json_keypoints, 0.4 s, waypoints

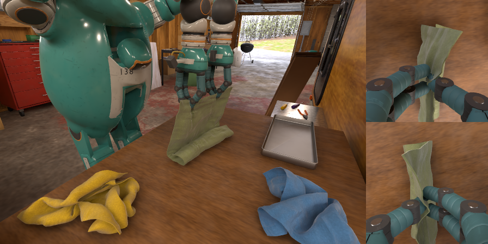R 397 -51 960, -1 -1 -100, -98 18 1, 0, tips 0 -5 146, 12 3 147, -12 3 147. L 420 82 964, 1 0 -100, 98 -18 1, 0, tips 0 6 146, 12 -4 147, -12 -3 147. Base. Camera 655 -511 1138, -47 78 -41, 85 53 3
{"right": {"points": [397.8, -50.6, 1079.7, 406.7, -53.2, 959.7, 387.1, -49.7, 959.8], "thumb": [0.0, -5.2, 145.6], "index": [11.5, 3.4, 147.4], "middle": [-11.5, 3.3, 146.6]}, "left": {"points": [418.4, 81.9, 1084.2, 429.7, 79.7, 964.4, 410.0, 83.3, 964.1], "thumb": [0.0, 6.5, 145.9], "index": [11.5, -4.4, 147.4], "middle": [-11.5, -3.5, 146.8]}, "base": [0.0, 0.0, 0.000]}

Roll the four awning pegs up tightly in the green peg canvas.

{"right": {"points": [401.4, -50.6, 1089.6, 410.4, -53.2, 969.5, 390.7, -49.6, 969.6], "thumb": [0.0, 23.9, 126.6], "index": [11.5, -22.0, 132.3], "middle": [-11.5, -19.0, 133.3]}, "left": {"points": [422.9, 80.8, 1094.1, 434.5, 78.6, 974.3, 414.8, 82.2, 974.0], "thumb": [0.0, -23.1, 126.6], "index": [11.5, 20.6, 133.1], "middle": [-11.5, 19.6, 133.4]}, "base": [-0.7, 0.0, 0.000]}
